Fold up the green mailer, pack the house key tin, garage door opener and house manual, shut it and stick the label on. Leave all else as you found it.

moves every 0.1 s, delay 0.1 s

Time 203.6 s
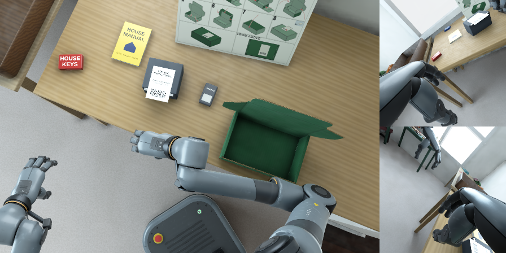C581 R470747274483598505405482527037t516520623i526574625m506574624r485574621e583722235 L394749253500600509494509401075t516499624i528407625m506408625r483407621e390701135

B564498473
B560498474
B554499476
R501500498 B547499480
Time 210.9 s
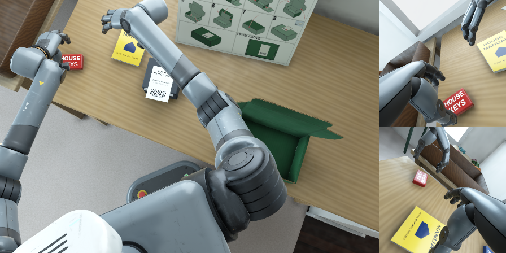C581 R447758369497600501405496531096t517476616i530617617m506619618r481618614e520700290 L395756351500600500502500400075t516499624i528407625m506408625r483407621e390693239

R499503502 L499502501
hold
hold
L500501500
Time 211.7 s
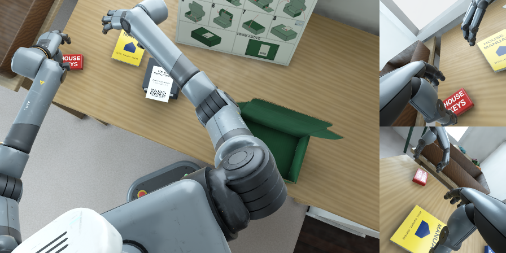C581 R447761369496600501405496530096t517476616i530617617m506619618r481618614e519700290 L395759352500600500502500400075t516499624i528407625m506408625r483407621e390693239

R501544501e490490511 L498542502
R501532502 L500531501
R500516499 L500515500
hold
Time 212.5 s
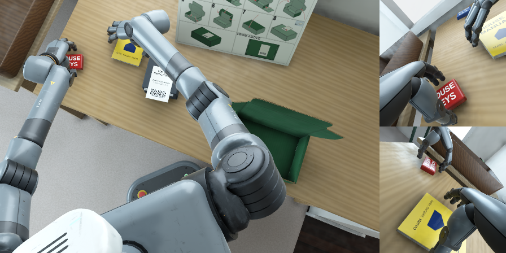C581 R447777369497600501404496528096t517476616i530617617m506619618r481618614e513696294 L394774353500600500502500400075t516499624i528407625m506408625r483407621e398694245

L500506500t500491500i499510500m500510500r501510500
L500509500t500489500i499512500m500512500r501511500
L500509500t500489500i499512500m500511500r501512500
L500506501t500491500i500505500m500505500r500505500
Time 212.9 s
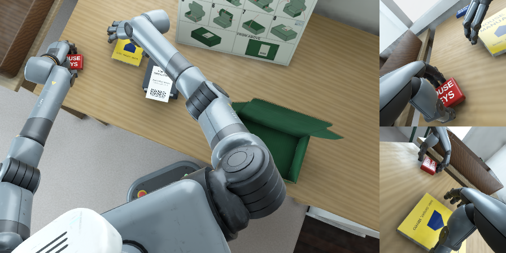C581 R447777369497600501404496528096t517476616i530617617m506619618r481618614e513696294 L394777352500600500502500400055t517490624i527418625m506418625r484418621e400694246

L500504500t500501500i500501500m500501500r500505500
Lt501492499i500503499m500501499r500501500
Lt501484498i499508499m500504499r500502500
Lt502480498i499510499m500505499r500502499
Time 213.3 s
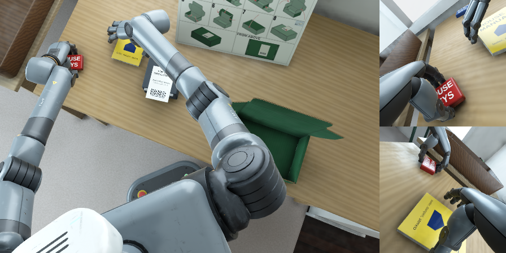C581 R447777369497600501404497528096t517476616i530617617m506619618r481618614e513696294 L394777352500600500502500400050t517488624i526421625m506421624r485421621e401694247

Lm500505499r500503499
Lt501479497i499512499m500508499
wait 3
R500503501
R500506501
R499507501
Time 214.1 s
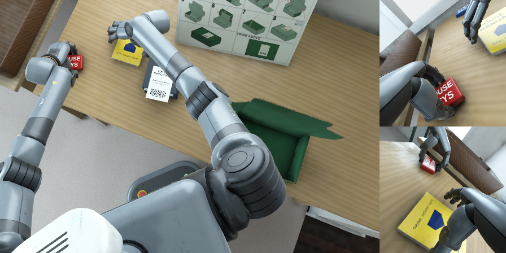C581 R447778369497600501404496528096t517476616i530617617m506619618r481618614e513695295 L394777352500600500502500400050t516487624i526421625m506421625r485421621e401694247

R499506501
R499506501
R500507500
R500507501
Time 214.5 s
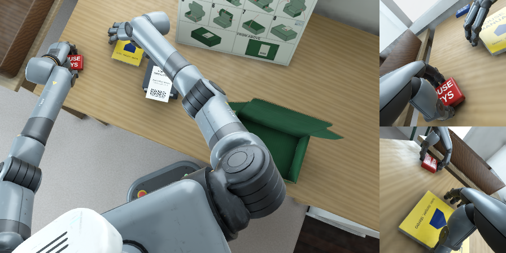C581 R447780369496600501404496528096t517476616i530617617m506619618r481618614e511694295 L394777352500600500502500400050t516487624i526421625m506421625r485421621e401694247

R500507501
R500501500t500499500 L500502501
R500501500
hold
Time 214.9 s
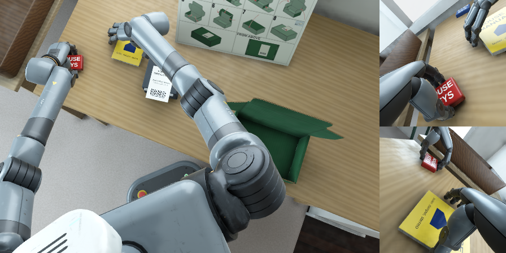C581 R447780369497600501404497528096t517475616i530617617m506619618r481618614e510694295 L394777352500600500502500400050t516488624i526422625m506421625r485421621e401694247

hold
Rt499500500
hold
Rt500504501i499496503m500496503r500496503
Rt500510504i499490506m500490506r501490506
R499502501t500512506i499488507m500488507r501488506
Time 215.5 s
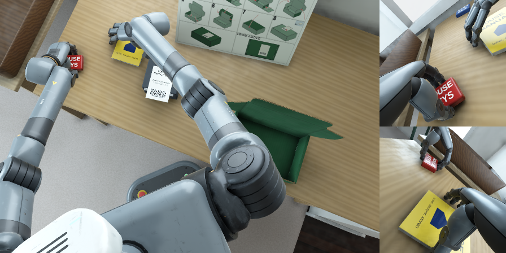C581 R447780369497600501404497528096t517476616i530616618m506617619r481616616e510694296 L394777352500600500502500400050t516488624i526422625m506421625r485421621e401694247

Rt500511505i499487505m500487504r501488504
Rt500507503i499488503m500486502r501489502
Rt500490495i499491501m500487501r501494500
Ri500505499m500492501r500499500
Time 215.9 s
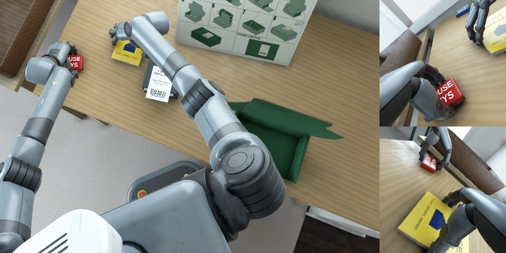C581 R446779369496600501404496528096t517481619i529602624m506606623r483601621e510694296 L394777352500600500502500400050t516488624i526422625m506421625r485421621e401694247

Rm500492501r500502500
hold
Rt500498499
Rm500493501
Rt500502501i500496501m500496501r500499500
Rt500516507i499487504m500491501r500497501
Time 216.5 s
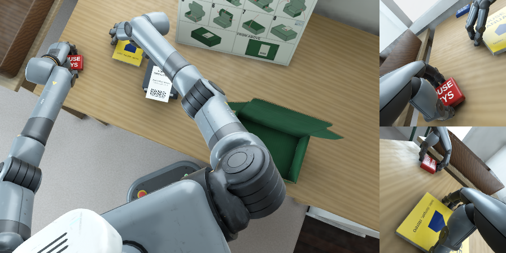C581 R446779369495600502404495528096t517472615i529608623m506602624r482602621e511694295 L394777352500600500502500400050t516488624i526422625m506421625r485421621e401694247

Rt500531511i499479505m500487501r500495501
Rt500539509i498476504m500483501r500494501
Rt500536507
Rt501543505i498472500m500479499
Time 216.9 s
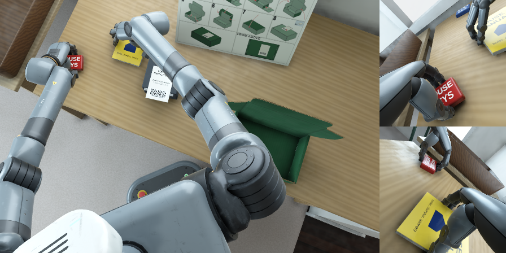C581 R446779369496600501404496528096t516481620i528599626m506599624r483599622e511694295 L394777352500600500502500400050t516488624i526422625m506421625r485421621e401694247

Rt502543504i498471500m500478499r500495500
Ri498472500
Rr500494501
hold
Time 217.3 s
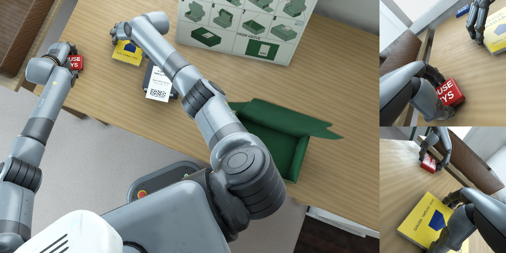C581 R447779369497600502404497528096t517483620i528599625m506599624r483600621e511694296 L394777352500600500502500400050t516488624i526422625m506421625r485421621e401694247

hold
R501497500 L499493501
R501486500t501540504i498471501r500493501 L500483501
R498472497 L501472499
R496465491t501537501i498474497m500479498 L502465495
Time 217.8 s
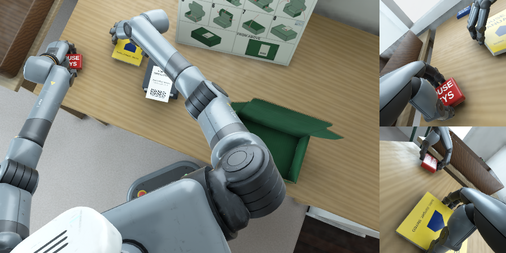C581 R446775370497600501404497528080t517495623i528591626m506591624r483597622e514696294 L394774352500600500502500400050t516488624i526421625m506421625r485421621e398694245

R490457486t499494500i500497499m500493501r501485500 L502465489
R488457480t499492499i501508500m500503502r501486499 L501469483501499500500
R492468480500501500500t500485499i501516501m500512502r500495499 L500480481
Rt500487499i502517500m500516500r499508499 L500493489
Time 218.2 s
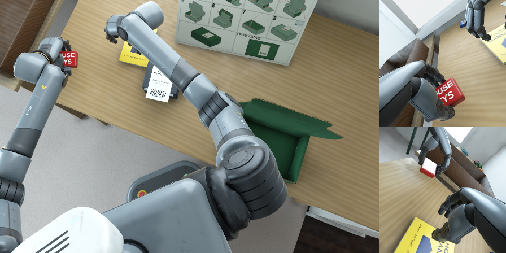C581 R443758363497600501404497528041t517516625i526573625m506574624r484582622e522701289 L395759348500600501503501400050t516488624i526421625m506421625r485421621e390696235

R500499498t500485499i502517499m500516499r499514499 L500500498
hold
Rm500506500 Lt503479497r500502500
Ri500502500
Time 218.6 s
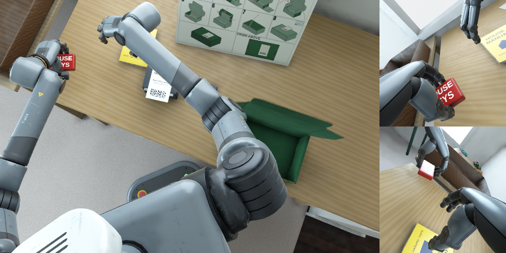C581 R442754360497600501404497529076t517501624i528593624m506593624r483594621e523703287 L395757345500600501503501400050t516488624i526422625m506421625r485421621e388696232

hold
R502502501t500497500i500502500m500502500r500502500
R509507505500498500500t500492500i501507500m500508500r499507500
R515511510500497500500t500487498i501512498m500513499r499512500
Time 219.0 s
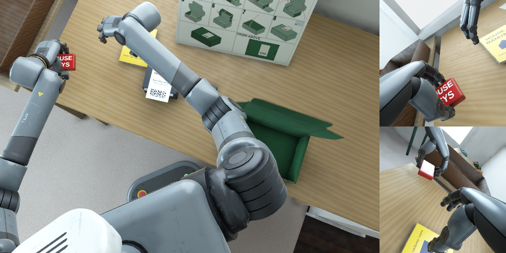C581 R443755361497600501404497529083t516497623i528596624m506596625r483596621e524702287 L395757345500600501503501400050t517488624i526421625m506421625r485421621e388696232

R517512511500497500500t501485494i502515495m500516496r499515497
R516512511500496500500t501485493i502515492m500516493r498516493
R516512510500496500500i501510494r499510494
R515512509500497500500r499506496 Lt501479497
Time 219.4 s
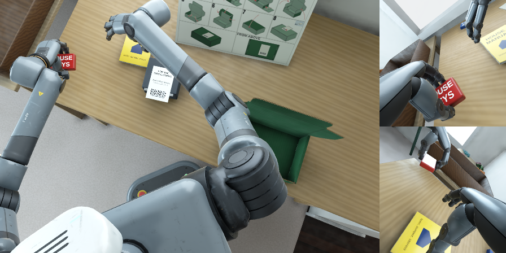C581 R449759365497600501403497524096t517480618i530612620m506613621r481612618e525701290 L395757345500600501503501400050t517488624i526421625m506421625r485421621e388696232

R509513506t500498499
R504515502
R500516500
R500516500
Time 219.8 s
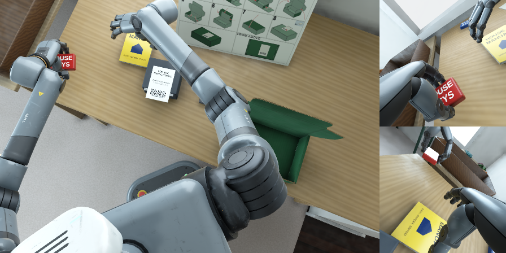C581 R454764368497600501402497521096t517477617i530617616m506619618r481618614e525699292 L395757345500600501503501400050t517488624i526421625m506421625r485421621e388696232

R500515499
R500512499
R499507500
hold
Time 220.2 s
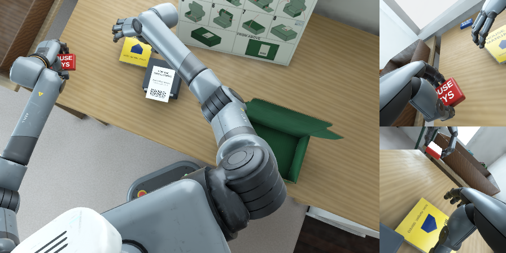C581 R454770368497600501402497521096t517476616i530617616m506619618r481618614e523699292 L395757345500600501503501400050t517488624i526421625m506421625r485421621e388696232

R500501500
hold
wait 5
Lt500479497i500512498
hold
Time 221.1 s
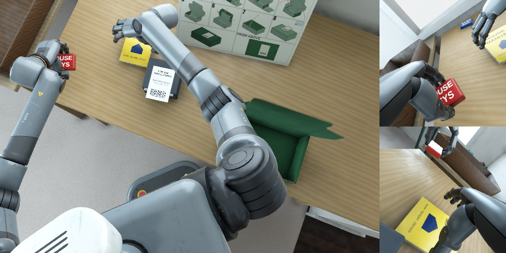C581 R453771368497600501402497521096t517476616i530617616m506619618r481618614e522699292 L395757345500600501503501400050t517488624i526421625m506421625r485421621e388696232

R500500500
hold
R500501500
R500511499
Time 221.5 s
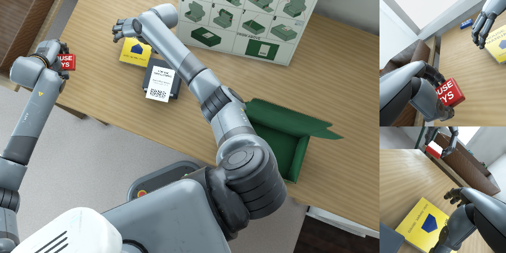C581 R453770368497600501402497521096t517476616i530617616m506619618r481618614e523699292 L395757345500600501503501400050t516488624i526422625m506421625r485421621e388696232

R500522499500501500500
R501520499
R500509500
hold
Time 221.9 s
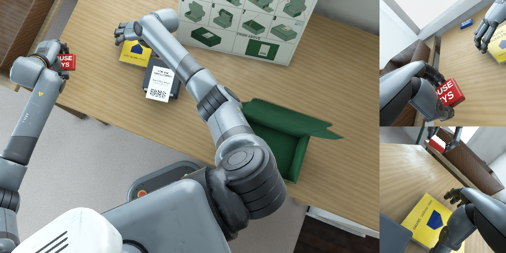C581 R454777367497600501403497522096t517476616i530617616m506619618r481618614e520698293 L395757345500600501503501400050t516488624i526422625m506421625r485421621e388696232

R500501500
hold
R500503500 Lt503479497i500511498r499502500
R500505500
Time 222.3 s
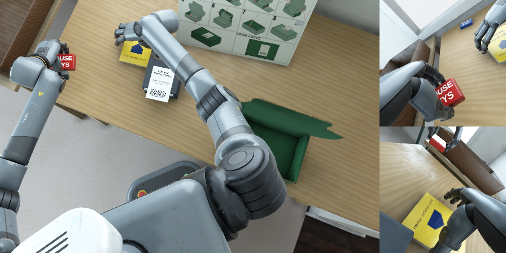C581 R454777367497600501403497522096t517476616i530617616m506619618r481618614e520698293 L395757345500600501503501400050t516488624i526422625m506421625r485421621e388696232

R499506500
R500506500
R500506500
R500506501
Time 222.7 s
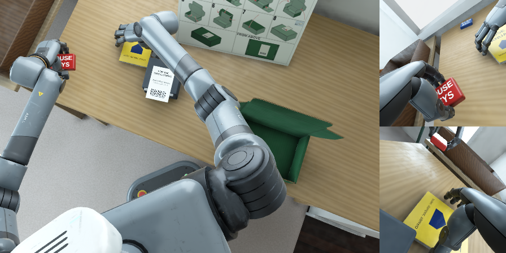C581 R454779367497600501403497522096t517476616i530617616m506619618r481618614e518698293 L395757345500600501503501400050t517488624i526422625m506421625r485421621e388696232

R500506501
R500506501
R500505500
R500501500
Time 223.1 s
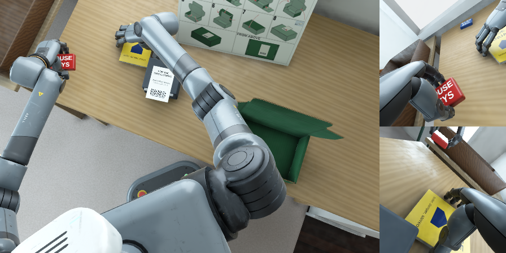C581 R454780367497600501403497522096t518476616i530617616m506619618r481618614e517697294 L395757345500600501503501400050t517488624i526422625m506421625r485421621e388696232

Rt499499500
Rt499498499
hold
hold
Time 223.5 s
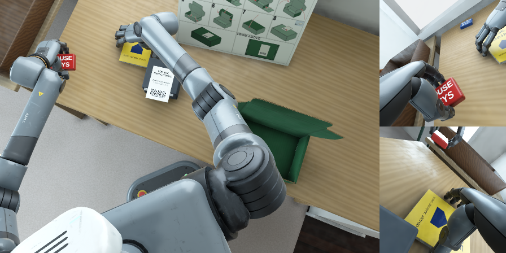C581 R454780367497600501403497522096t517475616i530617616m506619618r481618614e517697294 L395757345500600501503501400050t517488624i526422625m506421625r485421621e388696232

hold
Rt500505502i500496503m500495503r500496503
Rt500510505i499491506m500489506r501491506
Rt500512506i499489507m500488506r501489507
R500502500i499487505m500488504r501488504
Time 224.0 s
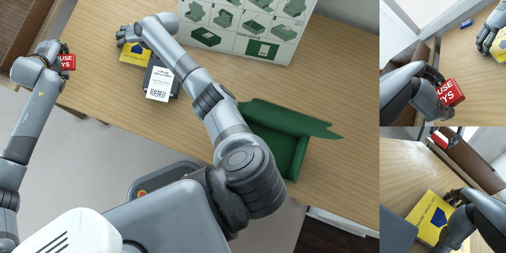C581 R454780367497600501403497522096t517478617i530614619m506615620r481614617e517697294 L395757345500600501503501400050t517488624i526422625m506421625r485421621e388696232

Rt500505502i499487503m500487502r501488502
Rt501504502i500498501m500489502r501489500
Ri501505499r500499500
Rm500492501r500502500
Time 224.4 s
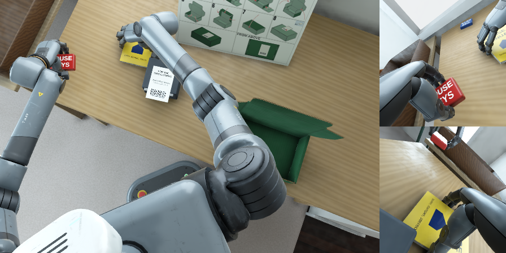C581 R453779367497600501403496522096t516481620i529603624m506606623r483601621e517697294 L395757345500600501503501400050t517488624i526422625m506421625r485421621e388696232

Rt500505502
hold
Rt500509503i500496501m500497501r500498501
Rt500519505i499491503m500494501r500496501
Rt500529507i499486504m500491502r500495501
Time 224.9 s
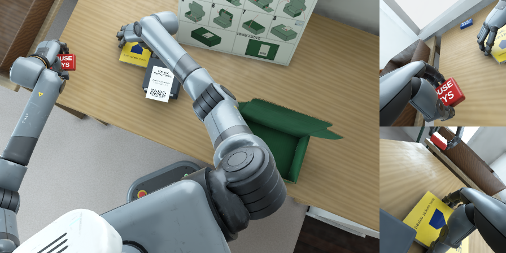C581 R453779367497600501403496522096t517483621i529605624m506604624r482603621e518697294 L395757345500600501503501400050t517488624i526422625m506421625r485421621e388696232

Rt501531506i499486504m500488502
R501506500500500500500m500488501r500495501
hold
hold
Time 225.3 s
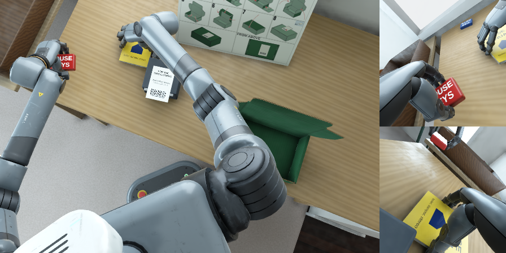C581 R453779367497600501403496522096t517485621i529605624m506603624r482603621e518697294 L395757345500600501503501400050t517488624i526422625m506421625r485421621e388696232

Rm500489501
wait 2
R501502500
R500498500
R499494501
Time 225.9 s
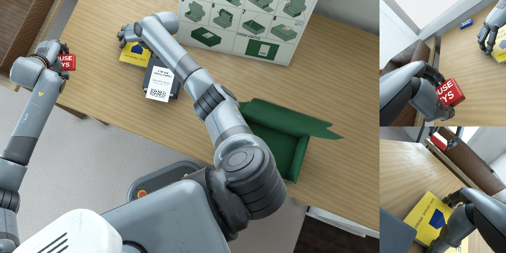C581 R454779367497600501403497522096t517486621i529605624m506603624r482603621e518697293 L395757345500600501503501400050t517488624i526422625m506421625r485421621e388696232

R498489501
R494482500
R489476499 L500500498
R485473496 L500499493
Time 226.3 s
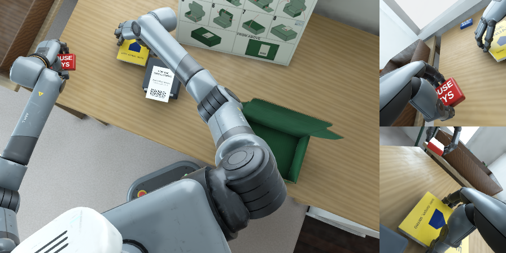C581 R451771367497600501403496522096t517486621i529604624m506603624r482603621e521699292 L395757345500600501503501400050t517488624i526422625m506421625r485421621e388696232

R484472491 L499497485501499500500
R482470484 L498494477501498500500
R482468479 L498493471501498500500
R486469475500501500500 L499493468501498500500
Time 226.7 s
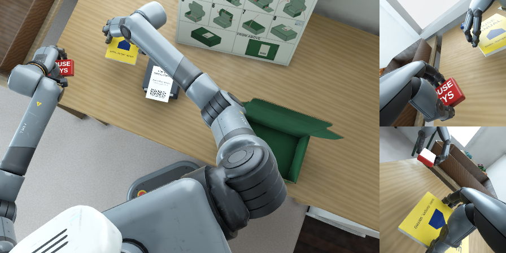C581 R444760362497600501403497522096t517486621i529604624m506603624r482603621e523701290 L395755338500600502505502400050t517488624i526422625m506421625r485421621e386698225

R494472475500503500500t501528506r500494501 L498493469501498500500
R510479474500507501500 L498493469501498500500
R527486472500511501500 L499493469502498500500
R539490471500513501500 L499493469501498500500
